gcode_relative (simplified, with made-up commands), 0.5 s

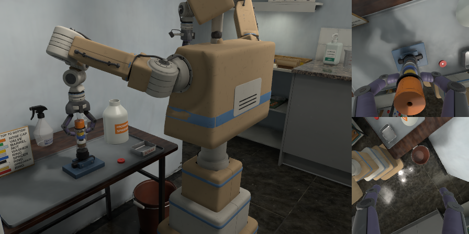R 356 -255 401, 0 0 -100, 79 -61 0, 126, tips 0 -74 146, 0 74 147. L 435 309 160, 0 0 -100, -21 -98 0, 36, tips 0 26 130, 0 -27 130. Base. Camera -536 884 645, 60 -72 -35, -76 -64 2

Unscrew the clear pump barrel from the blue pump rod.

T1 G91 G1 X0.3 Y0.4 Z0.0
T2 G91 G1 X-0.1 Y1.0 Z0.3 A0.3 B0.2 C61.8 S21.2
